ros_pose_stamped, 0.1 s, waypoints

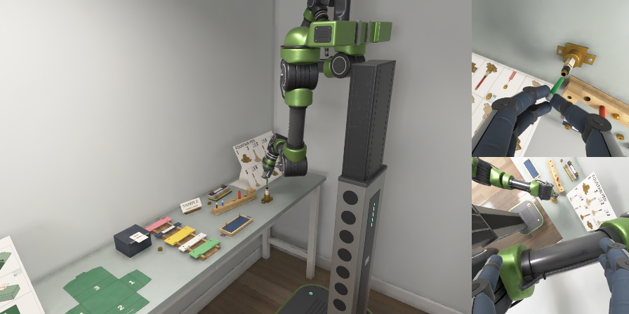R 246 -233 1629, 10 8 -99, 89 -45 5, 126, tips 0 -75 146, 12 74 147, -12 74 147. L 431 -66 974, 40 -33 -86, -5 93 -38, 0, tips 0 7 146, 12 -9 148, -12 -5 145. Base. Camera -557 1335 1723, 61 -71 -35, -76 -65 -3
right_pose: {position: {x: 0.2465, y: -0.2333, z: 1.6286}, orientation: {x: -0.850, y: -0.523, z: -0.062, w: 0.008}}
right_gripper: {position: 0.1261}
right_thumb: {thumb_x: 0.0000, thumb_y: -0.0749, thumb_z: 0.1456}
right_index: {index_x: 0.0115, index_y: 0.0736, index_z: 0.1467}
right_middle: {middle_x: -0.0115, middle_y: 0.0736, middle_z: 0.1467}
left_pose: {position: {x: 0.4311, y: -0.0663, z: 0.9737}, orientation: {x: -0.063, y: 0.961, z: -0.182, w: 0.197}}
left_gripper: {position: 0.0000}
left_thumb: {thumb_x: 0.0000, thumb_y: 0.0074, thumb_z: 0.1457}
left_index: {index_x: 0.0115, index_y: -0.0089, index_z: 0.1479}
left_middle: {middle_x: -0.0115, middle_y: -0.0048, middle_z: 0.1454}
base: {forward: 0.0000, left: 0.0000, turn_left: 0.000}

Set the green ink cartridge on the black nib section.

right_pose: {position: {x: 0.2464, y: -0.2333, z: 1.6286}, orientation: {x: -0.850, y: -0.523, z: -0.062, w: 0.007}}
left_pose: {position: {x: 0.4318, y: -0.0647, z: 0.9661}, orientation: {x: -0.071, y: 0.959, z: -0.206, w: 0.183}}
left_thumb: {thumb_x: 0.0000, thumb_y: 0.0044, thumb_z: 0.1447}
left_index: {index_x: 0.0115, index_y: -0.0024, index_z: 0.1456}
left_middle: {middle_x: -0.0115, middle_y: -0.0053, middle_z: 0.1455}
base: {forward: -0.0001, left: 0.0000, turn_left: 0.000}
